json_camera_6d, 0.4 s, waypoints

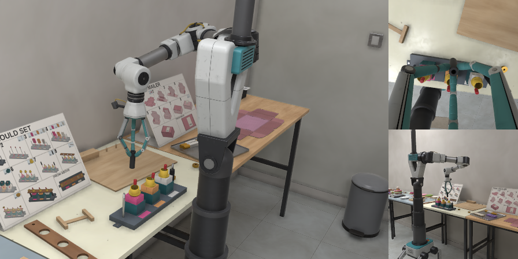R -224 87 1756, -9 93 35, 77 -16 62, 14, tips 0 -13 198, 12 8 199, -11 7 199. Base. Camera 1705, 9 -93 -35
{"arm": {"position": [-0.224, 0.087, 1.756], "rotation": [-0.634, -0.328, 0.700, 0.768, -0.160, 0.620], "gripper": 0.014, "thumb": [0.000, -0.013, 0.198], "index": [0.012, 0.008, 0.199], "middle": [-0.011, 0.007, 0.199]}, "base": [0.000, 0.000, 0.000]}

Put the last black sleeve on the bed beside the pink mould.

{"arm": {"position": [-0.228, 0.117, 1.610], "rotation": [-0.699, -0.307, 0.645, 0.709, -0.185, 0.680], "gripper": 0.000, "thumb": [0.000, 0.000, 0.194], "index": [-0.007, -0.005, 0.191], "middle": [0.007, -0.004, 0.191]}, "base": [0.000, 0.000, 0.000]}
